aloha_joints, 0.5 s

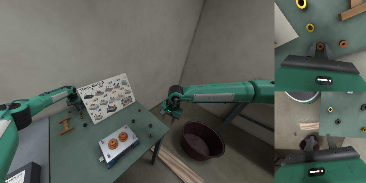R joints 107 45 -114 119 -86 74 -71, 496 -194 156, 0 -1 -100, 62 79 0, 44. L joints 81 41 -105 41 101 -71 5, 733 529 14, 0 1 -100, -10 100 1, 29. Torso joints 633. Base. Camera 144 0 639, 81 -1 -59, -1 -100 0
[1.416, 0.724, -1.828, 0.722, 1.760, -1.244, 0.083, 0.26, 1.861, 0.792, -1.997, 2.081, -1.506, 1.289, -1.239, 0.40, 0.633, 0.000, 0.000, 0.000]

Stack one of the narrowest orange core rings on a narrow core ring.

[1.444, 0.756, -1.827, 0.785, 1.745, -1.262, 0.118, 0.01, 1.861, 0.792, -1.997, 2.082, -1.506, 1.289, -1.238, 0.40, 0.633, 0.000, 0.000, 0.000]
